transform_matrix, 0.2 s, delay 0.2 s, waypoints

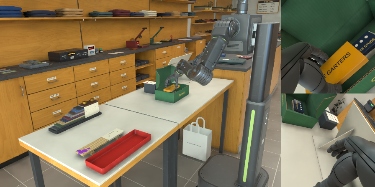R 452 -277 991, 2 2 -100, 64 76 3, 74, tips 13 -4 104, 18 83 105, 3 83 105, -11 83 102, -23 80 90. L 424 200 910, 3 1 -100, -100 0 -3, 51, tips 13 -11 104, 17 -75 107, 3 -73 105, -11 -73 102, -22 -70 93. Base. Camera -438 1532 1372, 63 -72 -31, -76 -65 -3
right matrix: -0.764 0.645 0.021 0.452 0.645 0.764 0.025 -0.277 0.000 0.033 -0.999 0.991; gripper: 0.074; thumb: 0.013 -0.004 0.104; index: 0.018 0.083 0.105; middle: 0.003 0.083 0.105; ring: -0.011 0.083 0.102; little: -0.023 0.080 0.090
left matrix: 0.001 -1.000 0.025 0.424 -1.000 0.000 0.005 0.200 -0.005 -0.025 -1.000 0.910; gripper: 0.051; thumb: 0.013 -0.011 0.104; index: 0.017 -0.075 0.107; middle: 0.003 -0.073 0.105; ring: -0.011 -0.073 0.102; little: -0.022 -0.070 0.093
base: 0.000 0.000 0.000

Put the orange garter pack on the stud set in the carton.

right matrix: -0.758 0.652 0.019 0.451 0.652 0.758 0.022 -0.277 0.000 0.029 -1.000 0.991; little: -0.024 0.083 0.088
left matrix: -0.063 -0.998 0.026 0.465 -0.998 0.063 0.005 0.112 -0.007 -0.026 -1.000 0.907; gripper: 0.036; thumb: 0.010 -0.027 0.102; index: 0.017 -0.074 0.107; middle: 0.004 -0.061 0.103; ring: -0.010 -0.071 0.102; little: -0.023 -0.072 0.092
